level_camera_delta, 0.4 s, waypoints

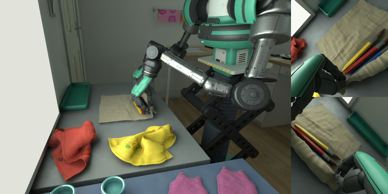R -6 326 856, 18 98 7, -93 19 -31, 0, tips 16 46 120, 21 58 125, 4 55 124, -13 53 122, -28 55 109. L 14 320 657, 37 93 4, 92 -37 11, 0, tips 16 -37 125, 22 -49 125, 7 -48 126, -12 -47 122, -28 -48 110. Base. Camera 1089, 1 39 92, 100 -2 0

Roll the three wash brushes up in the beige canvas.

R482496497505499486500t501505498i500492497m500499500r500500500l500500500 L500500500500500500501t503467485i496517492m499509495r500499500l500499500 B500500500
